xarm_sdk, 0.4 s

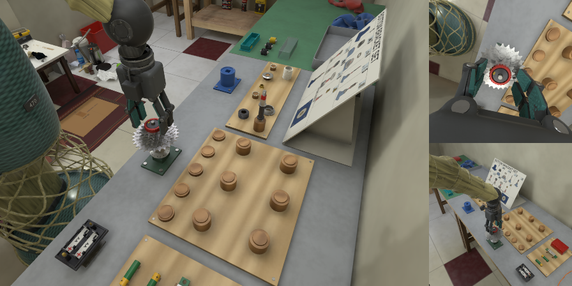R 622 -100 137, -1 0 -100, 98 -19 -1, 62. Camera 838 -535 546, -10 68 -73, 99 14 -1
arm.set_servo_cartesian([621.7, -100.3, 137.3, -179.4, 0.0, 79.3])
arm.set_gripper_position(467)

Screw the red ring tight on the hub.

arm.set_servo_cartesian([621.6, -100.3, 195.3, -179.4, 0.0, 79.4])
arm.set_gripper_position(603)
